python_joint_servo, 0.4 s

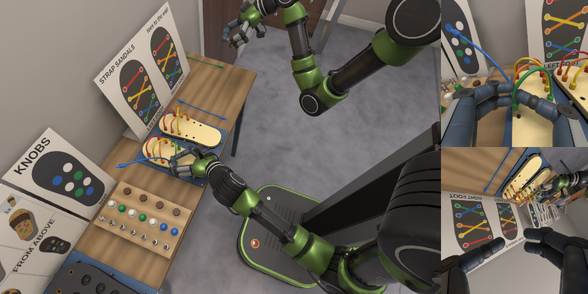R joints 33 10 129 35 -94 -120, 530 -289 1079, 45 75 -48, -69 63 35, 26, tips 0 -22 130, 12 21 131, -12 21 130. L joints -15 -17 115 37 -36 49, 556 99 901, 96 7 -26, 1 -97 -24, 0, tips 0 8 130, 12 -8 131, -12 -8 131. Torso joints 597. Base. Camera 303 363 1586, 16 -46 -87, -93 -37 3
right.servo_j([0.570, 0.177, 2.253, 0.608, -1.646, -2.100])
right.gripper.move(0.026)
right.move_thumb(0.000, -0.022, 0.130)
right.move_index(0.012, 0.021, 0.131)
right.move_middle(-0.012, 0.021, 0.130)
left.servo_j([-0.263, -0.304, 2.005, 0.652, -0.623, 0.852])
left.gripper.move(0.000)
left.move_thumb(0.000, 0.008, 0.130)
left.move_index(0.012, -0.008, 0.131)
left.move_middle(-0.012, -0.008, 0.131)
torso.move(0.597)
base.move(0.000, 0.000, 0.000)

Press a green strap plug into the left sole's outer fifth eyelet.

right.gripper.move(0.027)
right.move_thumb(0.000, -0.023, 0.130)
right.move_index(0.012, 0.022, 0.131)
left.servo_j([-0.232, -0.313, 1.969, 0.857, -0.586, 0.680])
left.gripper.move(0.001)
left.move_thumb(0.000, 0.004, 0.128)
left.move_index(0.012, -0.005, 0.130)
left.move_middle(-0.012, -0.003, 0.130)
